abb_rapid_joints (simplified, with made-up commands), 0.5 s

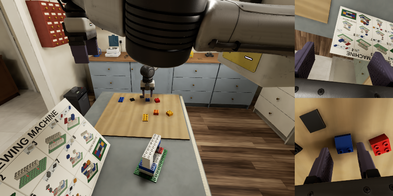R joints 37 63 -70 102 61 -68 -47, 409 -379 59, 0 0 -100, -100 4 0, 44. L joints 93 14 -78 70 88 -103 56, 614 49 442, 0 0 -100, 0 100 0, 94. Torso joints 480. Base. Camera 437 516 549, -3 -86 -50, -100 3 0
T_ROB_R: MoveAbsJ [37.4,62.7,-70.2,102.4,60.8,-68.3,-46.6], v10, fine, tool0;
T_ROB_R: g_MoveTo 43.6;
T_ROB_L: MoveAbsJ [92.8,13.8,-77.6,69.7,88.0,-103.1,55.9], v10, fine, tool0;
T_ROB_L: g_MoveTo 94.0;
Set_torso [480.0];
Set_base [0.0,0.0,0.0];

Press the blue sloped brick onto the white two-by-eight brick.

T_ROB_R: MoveAbsJ [36.6,61.6,-70.7,100.4,60.0,-67.0,-47.5], v20, fine, tool0;
